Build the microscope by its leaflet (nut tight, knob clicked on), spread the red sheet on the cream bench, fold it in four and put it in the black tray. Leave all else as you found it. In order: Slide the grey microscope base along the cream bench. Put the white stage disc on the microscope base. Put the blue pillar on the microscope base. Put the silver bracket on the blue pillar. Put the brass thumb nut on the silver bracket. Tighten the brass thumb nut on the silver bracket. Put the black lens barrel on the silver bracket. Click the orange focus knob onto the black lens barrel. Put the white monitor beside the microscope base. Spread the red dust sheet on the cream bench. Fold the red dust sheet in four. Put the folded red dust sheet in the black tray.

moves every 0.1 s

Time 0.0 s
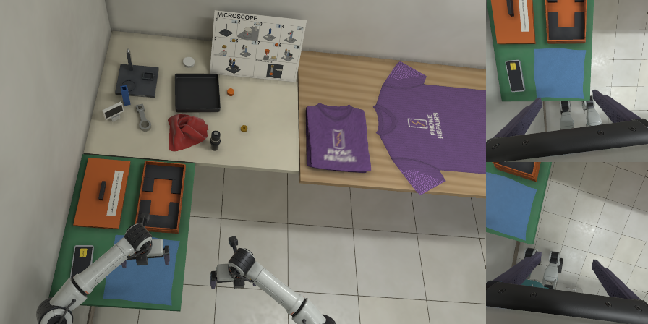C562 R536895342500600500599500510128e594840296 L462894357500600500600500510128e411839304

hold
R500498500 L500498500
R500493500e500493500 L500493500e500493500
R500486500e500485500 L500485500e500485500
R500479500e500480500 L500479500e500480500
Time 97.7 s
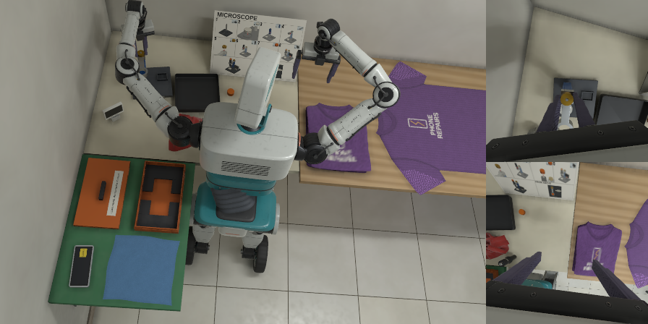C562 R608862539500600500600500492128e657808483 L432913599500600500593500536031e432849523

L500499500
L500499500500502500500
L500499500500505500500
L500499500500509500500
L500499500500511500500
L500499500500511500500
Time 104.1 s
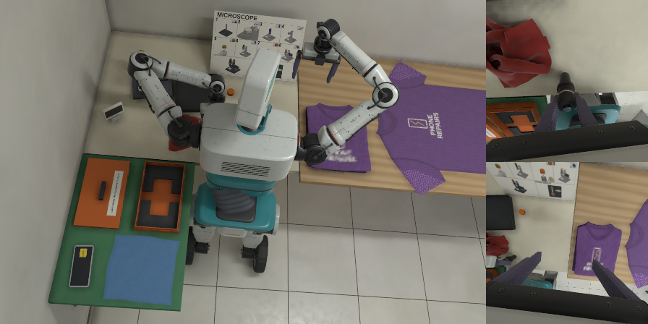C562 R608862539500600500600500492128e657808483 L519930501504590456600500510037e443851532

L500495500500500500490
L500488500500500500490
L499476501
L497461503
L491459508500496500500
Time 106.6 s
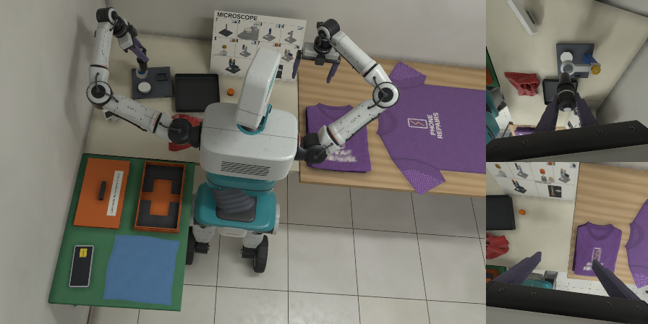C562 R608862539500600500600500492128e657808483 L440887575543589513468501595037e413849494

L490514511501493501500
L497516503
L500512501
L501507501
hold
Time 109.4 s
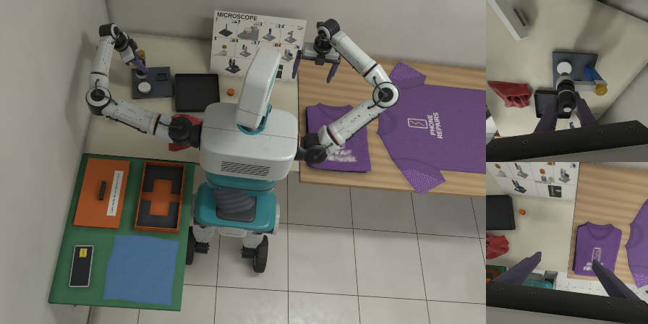C562 R608862539500600500600500492128e657808483 L438908576541590515465501594037e411854491

L500500500500500500500
hold
hold
hold
L500496500
L500489500
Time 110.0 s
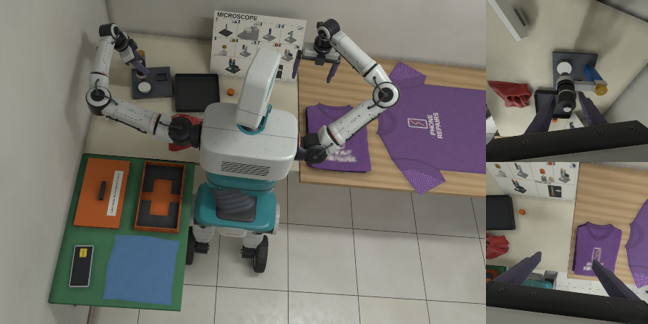C562 R608862539500600500600500492128e657808483 L438907576541590515465500594058e411854491

L501477500e502491502
L501464500
L509463501500500501500
L524475501499500502500
L536493501498500504500
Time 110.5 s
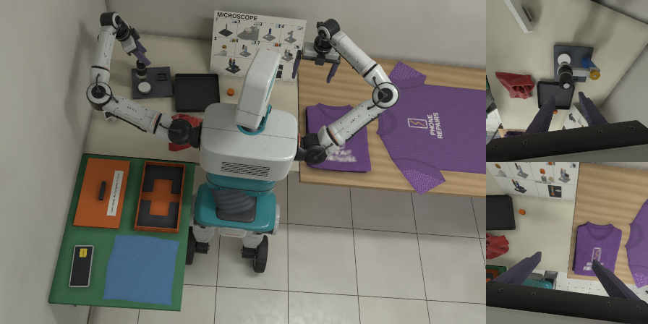C562 R608862539500600500600500492128e657808483 L443892577540591515465500594058e413850494

L541511501498500506500
L543522502498500506500
L543525502498500505500
L544525501498500505500
L544524501498500505500
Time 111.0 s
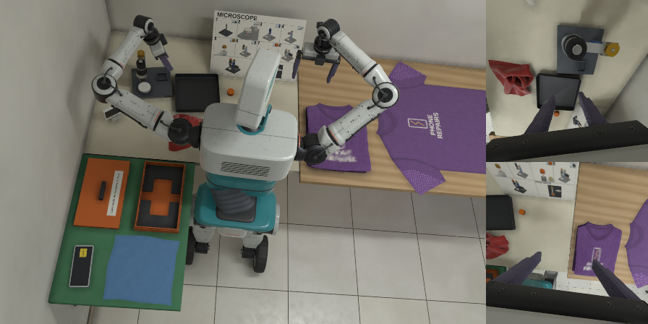C562 R608862539500600500600500492128e657808483 L466902577529595511465500593058e416848502

L544524502498500505500
L544524502498500505500e519492528
L543524501498500505500e522492529
L543524501498500505500e525495530
L543525502498500505500e529497531
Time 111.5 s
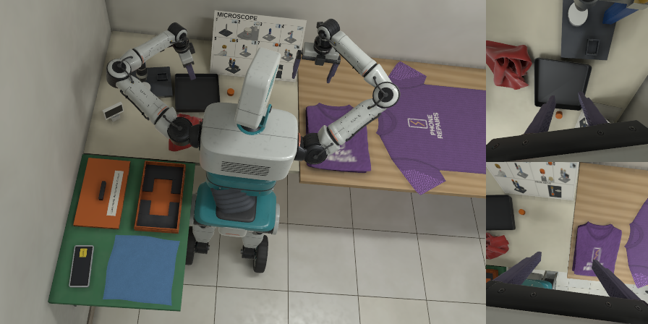C562 R608862539500600500600500492128e657808483 L490915578519598507464501593058e428844518

L543524502499500505500
L544524501499500505500
L544524502498501505500
L543523502498500505500
L543523502499500505500
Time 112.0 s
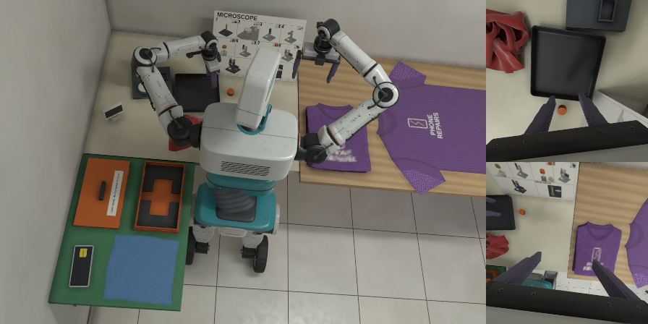C562 R608862539500600500600500492128e657808483 L514929579508600502465501594058e449846535

L543523502499500505500
L541523501499500504500
L534519501499500503500
L524513501499500502500
L513506501500500501500
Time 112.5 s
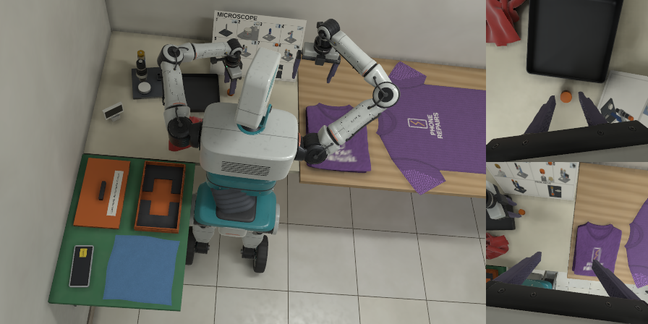C562 R608862539500600500600500492128e657808483 L534940580501600499464501593058e471851543

L505502500
hold
hold
hold
L500509500e503502501
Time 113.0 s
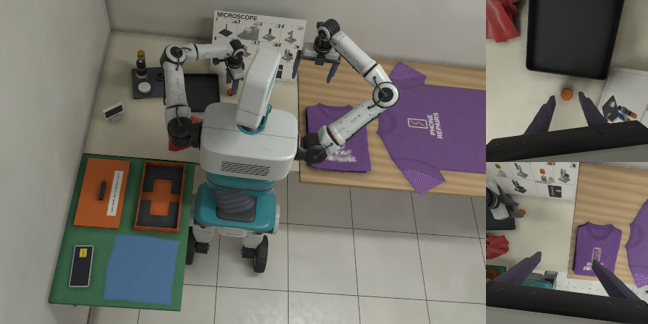C562 R608862539500600500600500492128e657808483 L535940580500600500465500593058e472852543

L500517500e504504501
L500521500e503509501
L500519500
L500512499
hold
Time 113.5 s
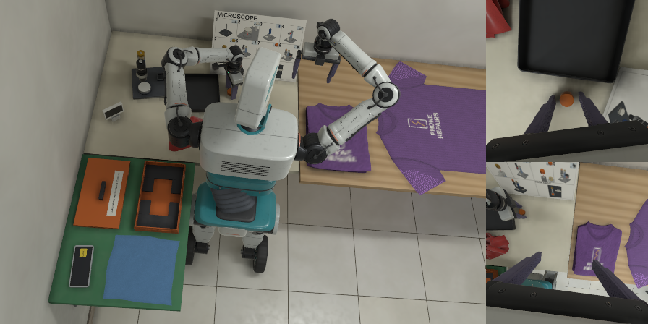C562 R608862539500600500600500492128e657808483 L535949580500600500464500593058e474855544

L500500500
hold
L500500500500500500460
L500500500500500500460
L500500500500500500460
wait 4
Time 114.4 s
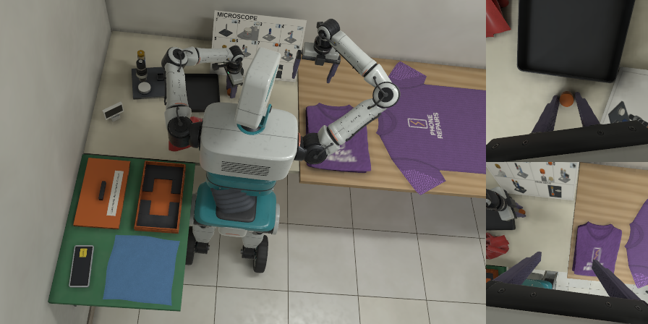C562 R608862539500600500600500492128e657808483 L535949580500600500465500593033e474855544

L500500500500500500460
L500500500500500500490
L500500500500500500490
L500499500500500500490
L500496500
L500490500
L499482500
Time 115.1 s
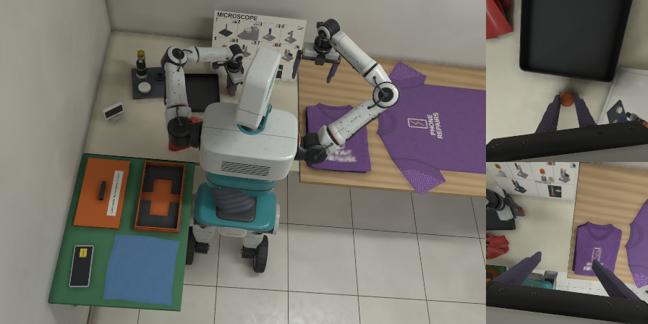C562 R608862539500600500600500492128e657808483 L535946580501600500465500593033e474854544

L495474500
L481471499
L468472499
L459474498
L455476498
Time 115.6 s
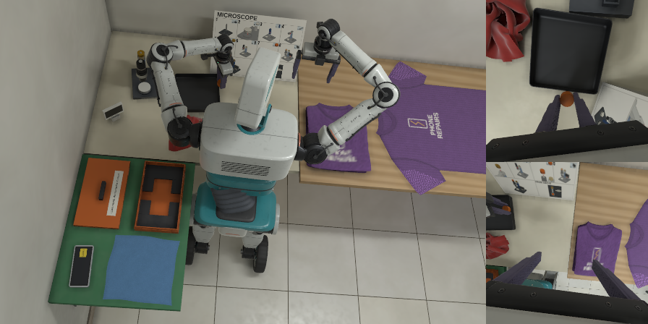C562 R608862539500600500600500492128e657808483 L520931579501600501464500593033e461846540

L454477498499500501500
L454477498
L454476498e467489479
L454476497e469490478
L454477497e471493477
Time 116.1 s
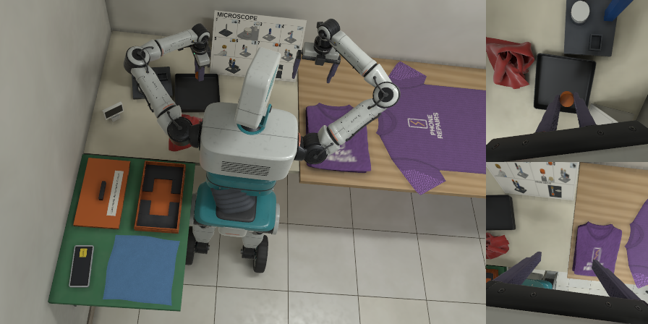C562 R608862539500600500600500492128e657808483 L495918578501600500465500594033e441841529

L454477498e473495477
L454477498e475497477
L454476498e478498478
L454477498e480499478
L454477498e483499479
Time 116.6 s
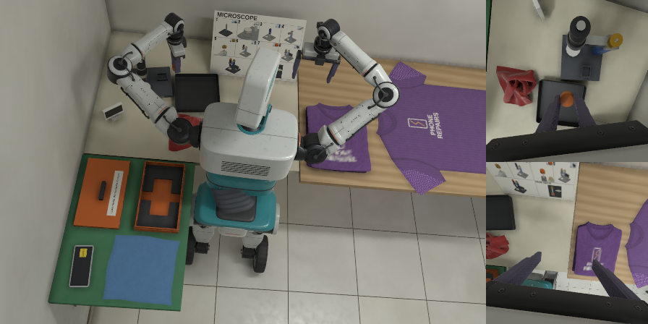C562 R608862539500600500600500492128e657808483 L470905577501600500465500594033e428839516

L454477498e485500481
L454477498e487500482
L454476499
L455477498
L456479498
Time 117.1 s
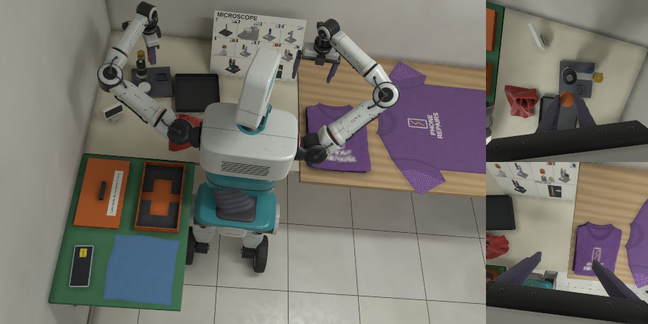C562 R608862539500600500600500492128e657808483 L445893576501600500465500594033e421840506

L458484498
L473499499
L489512500
L498515500
L500510500
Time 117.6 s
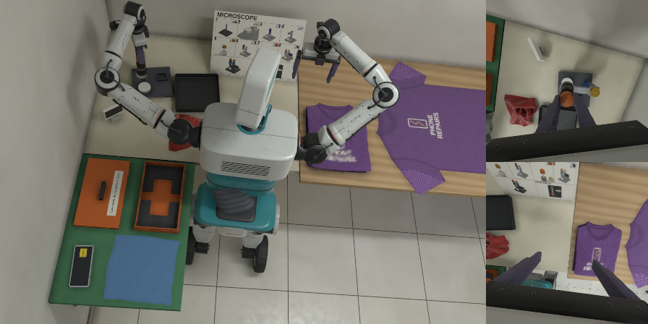C562 R608862539500600500600500492128e657808483 L435894575500600500465500594033e419842504

hold
L501501500
hold
hold
L500500500500500499500
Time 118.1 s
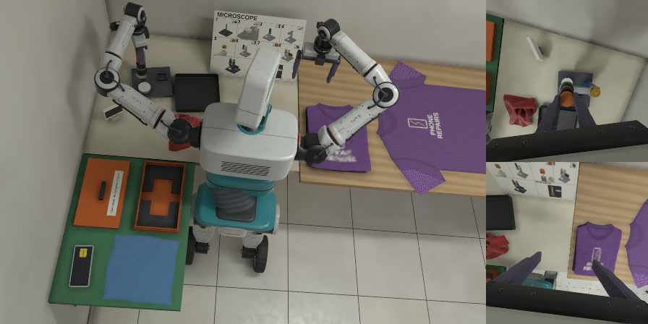C562 R608862539500600500600500492128e657808483 L435895575500600500465500594033e418842503

L500501500
L500503500
L500505500
L500506500
L500506500
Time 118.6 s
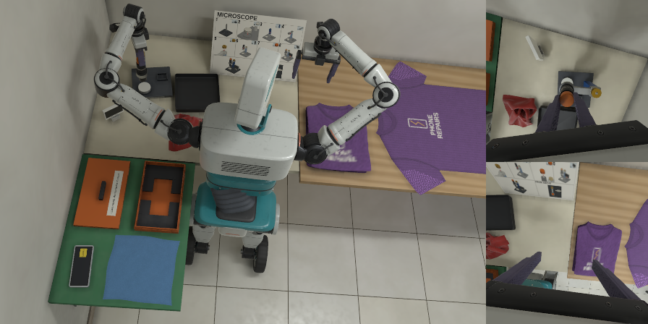C562 R608862539500600500600500492128e657808483 L435897575501600500465500594033e418843503

L500504500
hold
hold
L500504500
L500507500
L499509500
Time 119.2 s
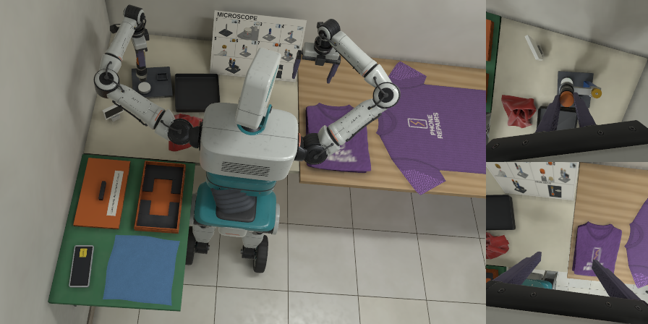C562 R608862538500600500600500492128e657808483 L435898575501600501465500593033e418843503

L499512500
hold
hold
L500508500
L500505500
L500502500
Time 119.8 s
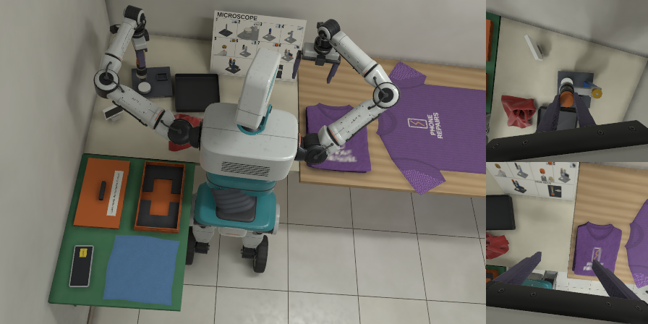C562 R608862539500600500600500492128e657808483 L435898575501600500465500594033e418844503

L500499500
L500496500500500500500
L500494500
hold
hold
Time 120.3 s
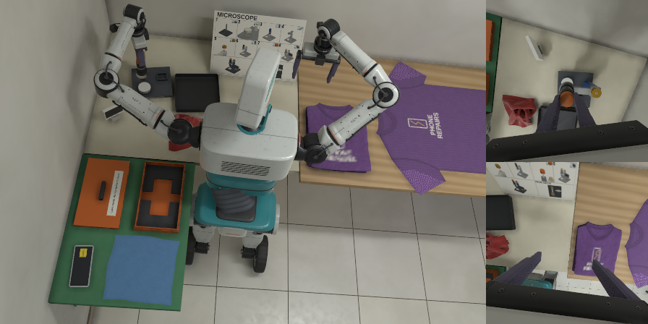C562 R608862539500600500600500492128e657808483 L435897575501600500465500594033e418843503

hold
L500502500e500497499
L500504500
hold
L500501500
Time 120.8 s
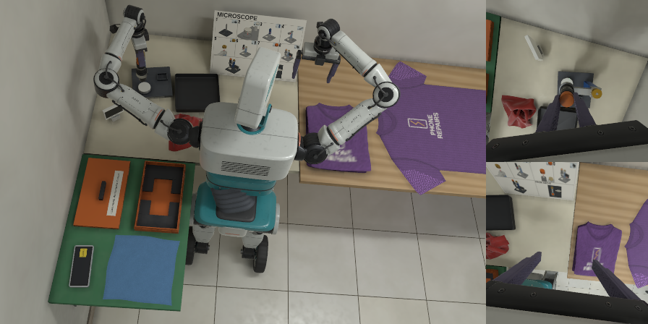C562 R608862539500600500600500492128e657807483 L435898575501600500465500594033e418843503

hold
hold
L500499500500500500521
hold
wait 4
L500499500
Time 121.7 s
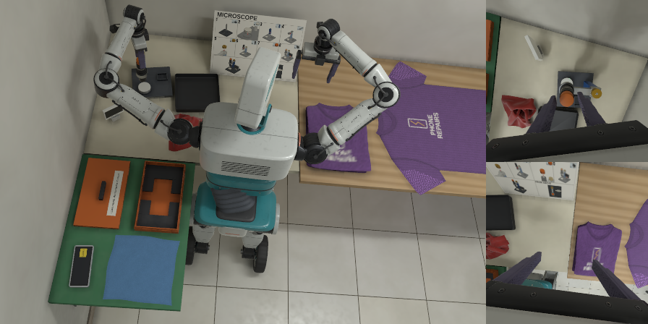C562 R608862539500600500600500492128e657808483 L435898575501600500465500594054e418843503

L500493500
L499484499
L494476492500499500500
L488474483500497500500
L479491472500495500500
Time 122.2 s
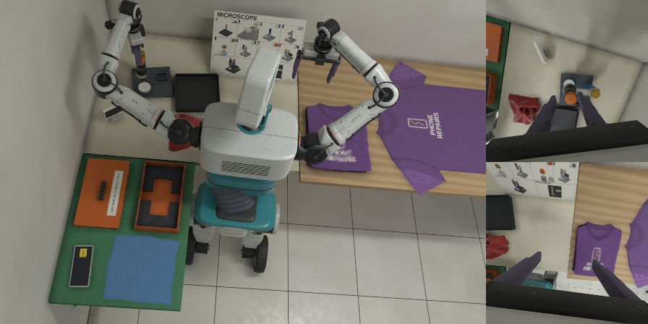C562 R608862539500600500600500492128e657808483 L431888570501600501462500592054e417841500

L472511463500493500500
L468521459499492500500
L468521459499492500500
L469521460499492501500
L470522460499492501500
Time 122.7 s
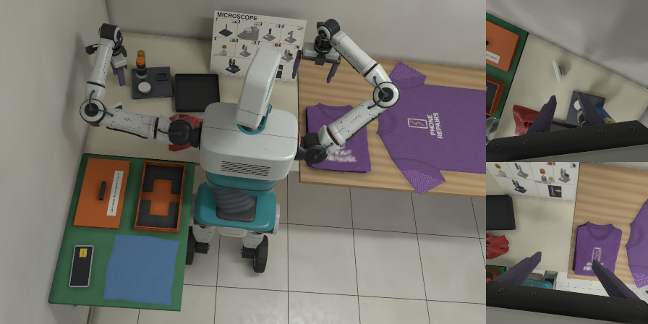C562 R608862539500600500600500492128e657808483 L414899548500600501448499586054e408856480

L472526462499493500500e497531464
L475533467499494500500e500532469
L484541480499496500500e502525475
L494544491e502514482
L498536497
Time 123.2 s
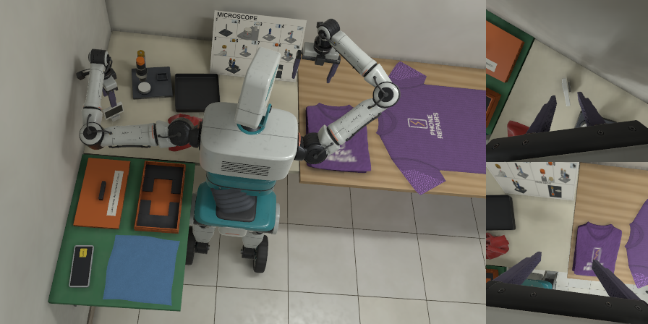C562 R608862539500600500600500492128e657807483 L406919536501600500442501582054e408870464

L499523499
L500510500
L501503500
hold
hold
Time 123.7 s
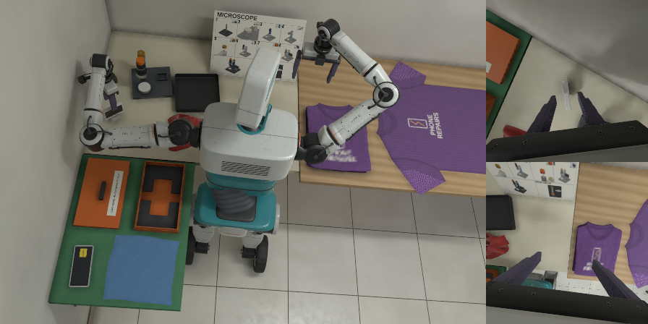C562 R608862539500600500600500492128e657808483 L406923536500600500442500582054e408870463

L500507500500500500488
L500515500
L501523500
L501526500
L501523500
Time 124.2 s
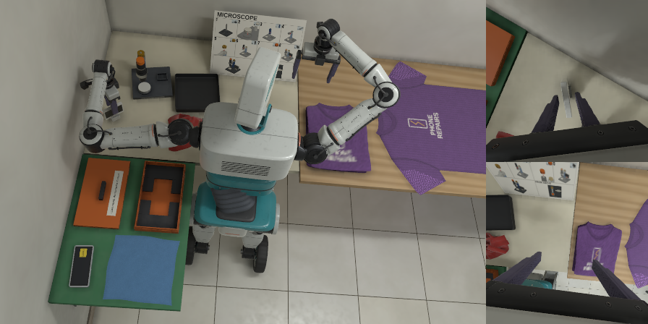C562 R608862539500600500600500492128e657808483 L406933536500600499442501582042e408870462

L501518500e501506497
L501510500e501506497
Le500501499
hold
hold
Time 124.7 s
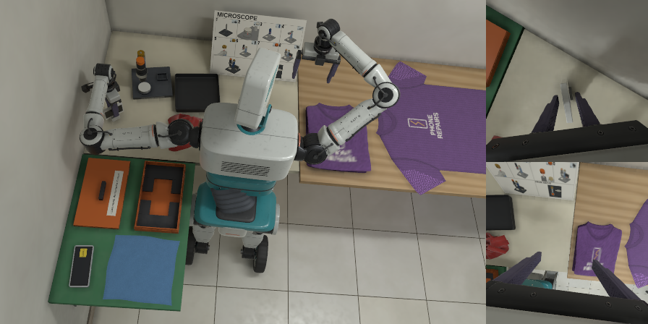C562 R608862539500600500600500492128e657808483 L406937536500600500442500582042e408871461

L500500500500500500460
L500500500500500500460
L500500500500500500460
hold
hold
L500500500500500500481
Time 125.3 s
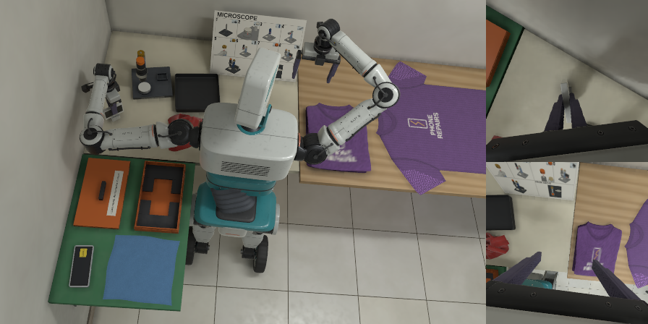C562 R608862539500600500600500492128e657808483 L406937536500600500442500582014e408871461

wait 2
L500499500
L500495500
L500490500
L502481500
L506474502
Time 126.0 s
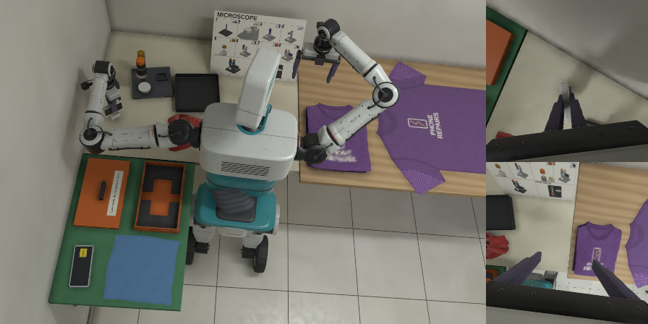C562 R608862539500600500600500492128e657808483 L407931536500600500442500582014e408871461

L520472506500503500500
L535474510500505500500
L544477513500506500500
L547479514500506500500
L547480514500506500500
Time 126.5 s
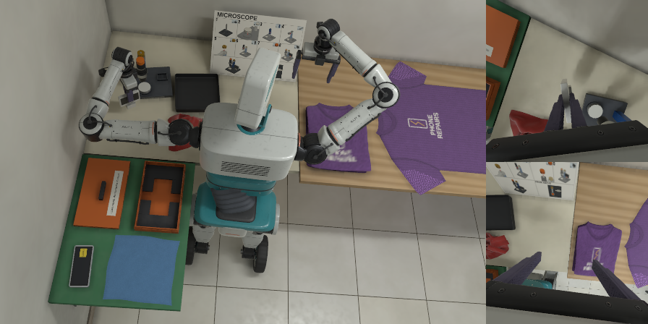C562 R608862539500600500600500492128e657808483 L427918542499600500450499587014e407865470

L548481513500507499500
L548481513500507499500
L547480514500506499500e507474532
L547480515500506499500e510469534
L545480518500507499500
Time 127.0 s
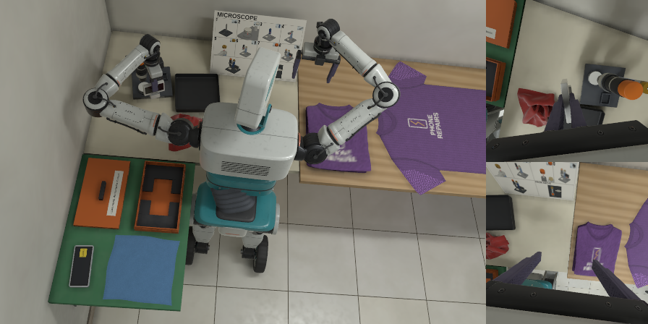C562 R608862539500600500600500492128e657808483 L453907550499600500461500592014e410851487

L537483528500508499500
L527488538500509499500
L510495546500508499500
L496500551501507500500
L487503552501507500500
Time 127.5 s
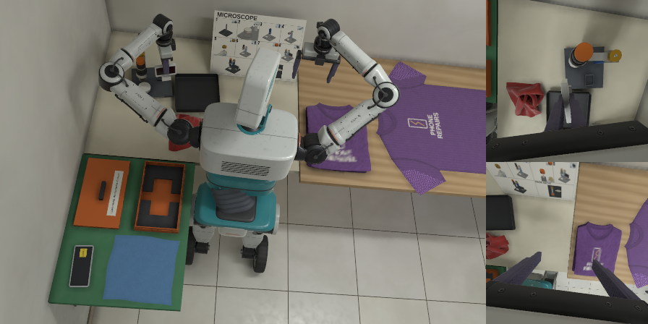C562 R608862539500600500600500492128e657808483 L461904573500600498476502597014e422839507

L483506551502507500500e521495527
L483513548502506500500
L485522542501506501500
L489537527
L493546511
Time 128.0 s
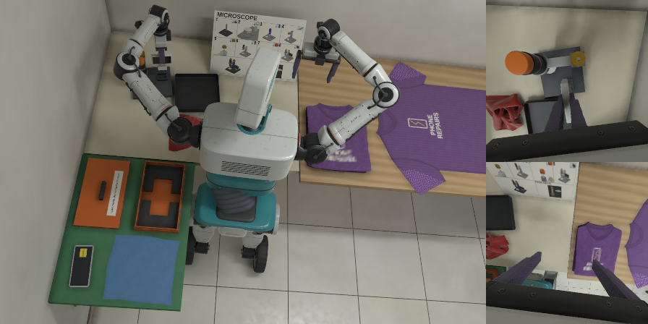C562 R608862539500600500600500492128e657808483 L455917593500600498485502599014e433841522

L496542502
L497531500
L498519500501500500500
L499511500
hold
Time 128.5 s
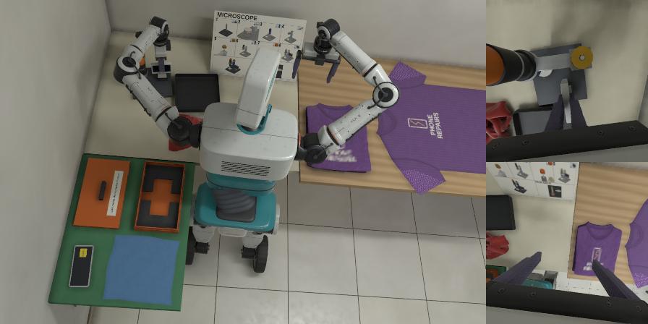C562 R608862539500600500600500492128e657808483 L454929593500600500485500599014e432847523

hold
hold
L500500500500499500500
hold
L500502500500499499500
L500504500
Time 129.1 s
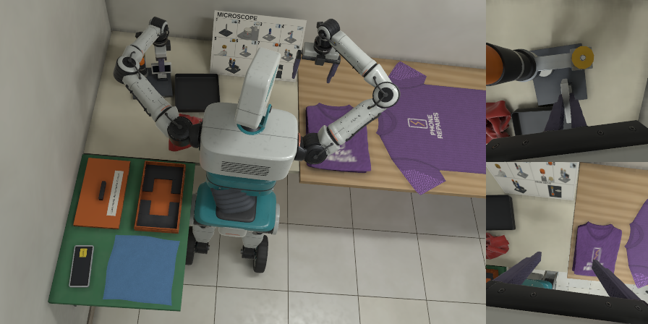C562 R608862539500600500600500492128e657808483 L454930593500600500483500599014e432848523

L500506500500500500500
L500507500
L500506500
L500504500
L500502500
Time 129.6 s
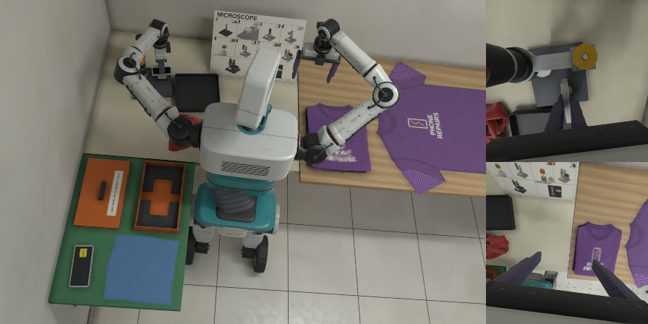C562 R608862539500600500600500492128e657808483 L454933593500600500483500599014e432849523

hold
hold
L500501500500500500523
hold
hold
hold
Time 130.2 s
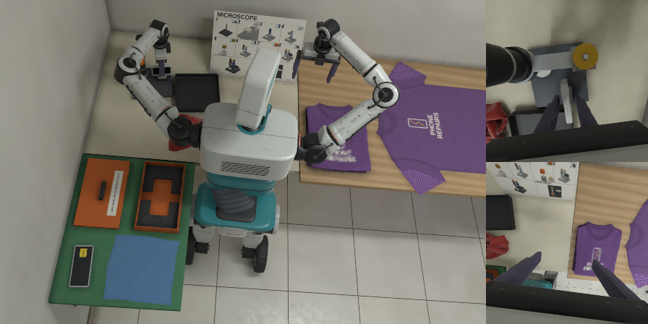C562 R608862539500600500600500492128e657808483 L454933593500600500483500599037e432849523

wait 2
L500496500
L500488500
L501476499e500488498
L502463497e499482495
L509462488
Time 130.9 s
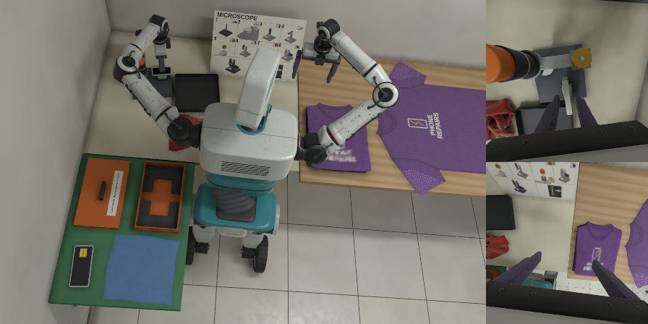C562 R608862539500600500600500492128e657808483 L454923593500600500483500599037e432845522

L519473473
L526486463
L529495459
L531500457
L531501457
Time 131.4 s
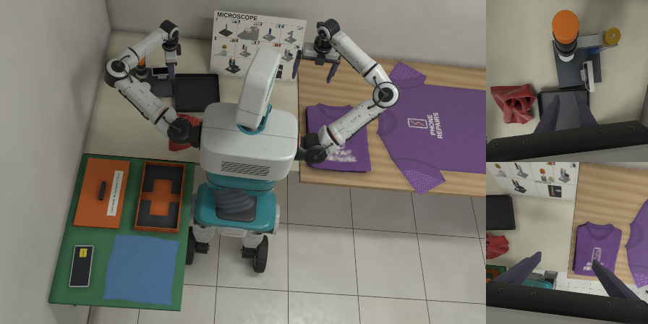C562 R608862539500600500600500492128e657808483 L468916574500600501483499599037e425841513

L531500458
L530500459e497494493
L525501466e499494496
L517501476
L510501486
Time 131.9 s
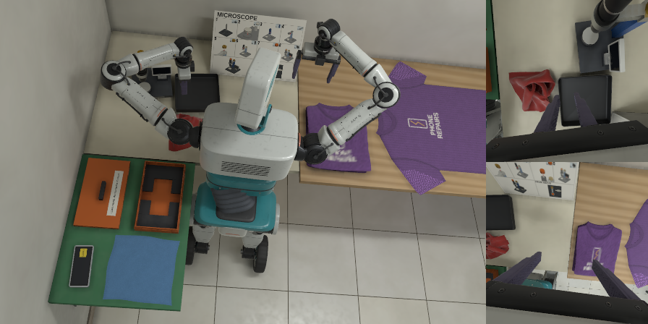C562 R608862539500600500600500492128e657808483 L482916555500600501483499599037e423839509

hold
L501500499
hold
L500500500500500500500
hold
hold
